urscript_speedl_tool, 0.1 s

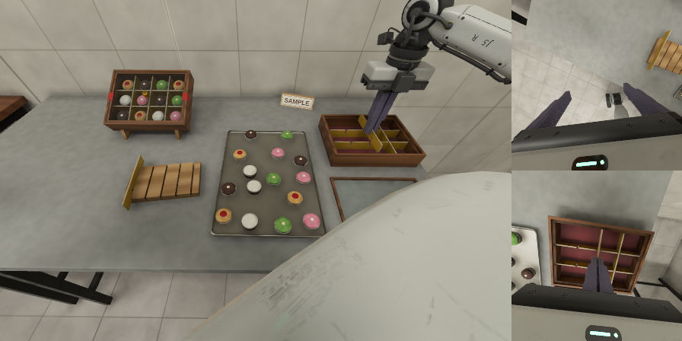R 316 351 457, 0 100 -5, 100 0 -1, 2. L -469 209 109, 0 100 0, 83 0 55, 128. Head -33 49. Camera 410, 0 76 65, 100 0 0

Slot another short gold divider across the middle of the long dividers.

speedl(in_tool([-0.011, -0.001, 0.027, 0.07, 0.08, -0.03]), a=5) # right
rq_move(255) # right
speedl(in_tool([0.000, 0.000, 0.000, 0.00, 0.00, 0.00]), a=5) # left
rq_move(0) # left
set_head([0.00, 0.00])
